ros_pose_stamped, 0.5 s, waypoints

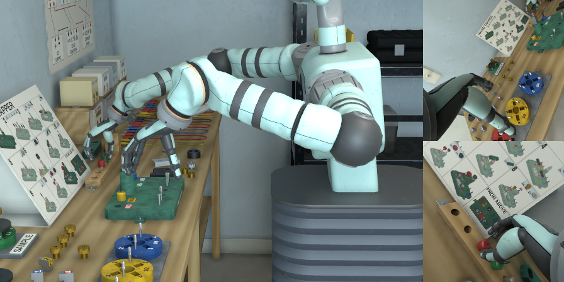R 673 -238 54, -1 0 -100, 98 18 -1, 33, tips 13 17 105, 20 62 106, 6 63 105. L 403 449 224, 0 0 -100, -94 34 0, 81, tips 13 10 103, 18 -89 104, 3 -90 105. Base. Camera 193 1699 617, 8 -96 -26, -100 -8 -1
right_pose: {position: {x: 0.6729, y: -0.2385, z: 0.0538}, orientation: {x: -0.639, y: -0.769, z: 0.002, w: 0.002}}
right_gripper: {position: 0.0332}
right_thumb: {thumb_x: 0.0128, thumb_y: 0.0167, thumb_z: 0.1050}
right_index: {index_x: 0.0205, index_y: 0.0622, index_z: 0.1060}
right_middle: {middle_x: 0.0058, middle_y: 0.0628, middle_z: 0.1054}
left_pose: {position: {x: 0.4025, y: 0.4487, z: 0.2245}, orientation: {x: -0.574, y: 0.819, z: -0.001, w: 0.001}}
left_gripper: {position: 0.0806}
left_thumb: {thumb_x: 0.0127, thumb_y: 0.0103, thumb_z: 0.1033}
left_index: {index_x: 0.0178, index_y: -0.0890, index_z: 0.1043}
left_middle: {middle_x: 0.0035, middle_y: -0.0895, middle_z: 0.1053}
base: {forward: 0.0000, left: 0.0000, turn_left: 0.000}

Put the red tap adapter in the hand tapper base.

right_pose: {position: {x: 0.6719, y: -0.2380, z: 0.0385}, orientation: {x: -0.639, y: -0.769, z: -0.003, w: -0.002}}
right_thumb: {thumb_x: 0.0129, thumb_y: 0.0165, thumb_z: 0.1050}
right_index: {index_x: 0.0204, index_y: 0.0622, index_z: 0.1060}
right_middle: {middle_x: 0.0058, middle_y: 0.0629, middle_z: 0.1054}
left_pose: {position: {x: 0.4023, y: 0.4486, z: 0.2246}, orientation: {x: -0.574, y: 0.819, z: -0.001, w: 0.001}}
base: {forward: -0.0002, left: 0.0006, turn_left: 0.000}
